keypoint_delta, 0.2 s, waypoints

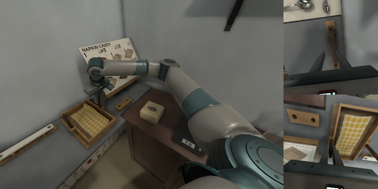R -275 427 479, -29 94 20, -58 0 -81, 15. L -700 449 51, -7 100 5, -81 -9 58, 51. Base. Camera 529, 0 62 79, 100 0 0

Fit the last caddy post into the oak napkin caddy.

R500501500508500509494500489 L500500500500501500500501501 B500500500
